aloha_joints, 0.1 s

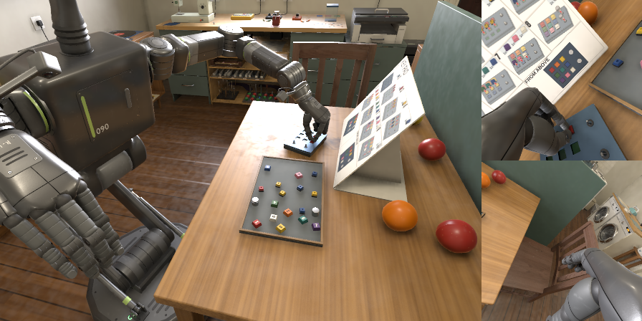R joints 104 73 -56 127 -96 98 -128, 408 -294 289, 0 0 -100, 100 0 0, 96, tips 15 -12 123, 21 106 124, 4 106 125, -13 107 122, -28 104 102. L joints 76 83 -79 104 68 -44 26, 498 435 39, 1 0 -100, -100 5 -1, 0, tips 15 -37 124, 17 -51 125, 7 -43 72, -10 -41 64, -22 -39 58. Torso joints 190. Camera 704 -387 560, -42 68 -60, 87 50 -4
[1.326, 1.451, -1.386, 1.819, 1.193, -0.769, 0.459, 0.00, 0.015, -0.037, 0.124, 0.017, -0.051, 0.125, 0.007, -0.043, 0.072, -0.010, -0.041, 0.064, -0.022, -0.039, 0.058, 1.807, 1.268, -0.983, 2.221, -1.670, 1.705, -2.242, 1.00, 0.015, -0.012, 0.123, 0.021, 0.106, 0.124, 0.004, 0.106, 0.125, -0.013, 0.107, 0.122, -0.028, 0.104, 0.102, 0.190]

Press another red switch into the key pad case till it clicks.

[1.325, 1.452, -1.388, 1.821, 1.195, -0.776, 0.459, 0.00, 0.015, -0.038, 0.124, 0.017, -0.050, 0.125, 0.007, -0.043, 0.072, -0.010, -0.041, 0.064, -0.021, -0.039, 0.058, 1.810, 1.265, -0.982, 2.220, -1.669, 1.708, -2.242, 1.00, 0.015, -0.012, 0.123, 0.021, 0.106, 0.124, 0.004, 0.106, 0.125, -0.013, 0.107, 0.122, -0.028, 0.104, 0.102, 0.189]
